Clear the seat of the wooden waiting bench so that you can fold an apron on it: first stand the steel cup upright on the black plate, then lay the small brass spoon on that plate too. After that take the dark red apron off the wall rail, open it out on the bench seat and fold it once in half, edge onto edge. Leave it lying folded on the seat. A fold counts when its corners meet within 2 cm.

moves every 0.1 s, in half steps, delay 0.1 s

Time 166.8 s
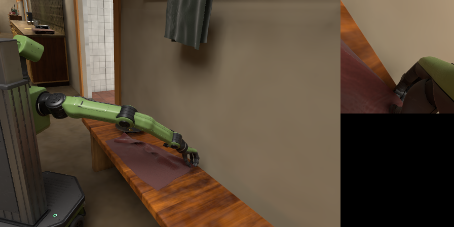C522 R545700542525596486565495576001t516540621i521555624m504557623r487556622e457619516

Rt501511496i499492498m500496500r500498500
Rt501512496r500498500
Ri500492497m500496500r500497500
Rt501513495i500491497m500496499
Rt501514495m501495499r500498500
hold
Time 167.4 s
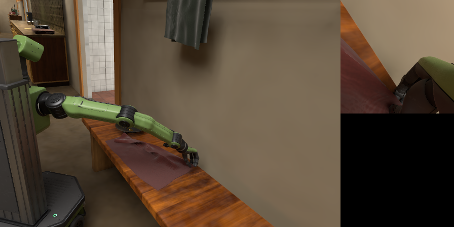C522 R545699542525596486565495576000t516540622i520555624m504554624r487553622e457619516

Ri500490497r500498500
Rt501515494i500489496m500495498
Rr500497500
Rt501516494m500495498
hold
Rm500495498r501498499
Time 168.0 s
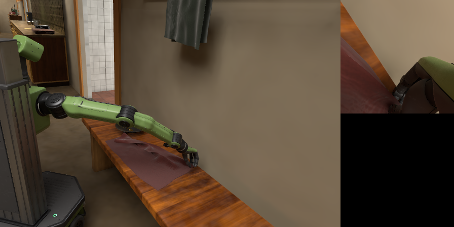C522 R545699542525596486565495576000t517540623i521554625m504554625r487551623e457619516

R497502498501500503500i499489496
R496494495502498508500
R492484490503494514500
R490470483505492521500r500498499
R487456477506492523500t500510497i499492497m500496499
